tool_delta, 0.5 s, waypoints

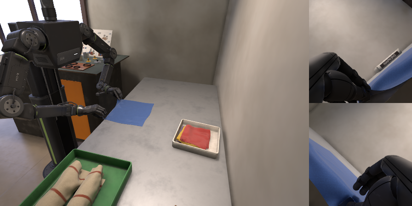R -297 571 886, 66 74 14, 72 -68 16, 19, tips 13 22 105, 18 53 106, 3 54 105, -11 54 102, -23 55 92. L -242 572 1109, 62 62 -48, -49 79 38, 0, tips 12 -35 106, 18 -43 106, 2 -39 106, -11 -38 102, -23 -39 92. Base. Camera 1383, 1 48 88, 100 -3 0

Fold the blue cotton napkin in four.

R501491497501499502481t500510500i500486499m500490500r500488500l500490500 Lt504471487i498517492m502507496r500500500l500499500
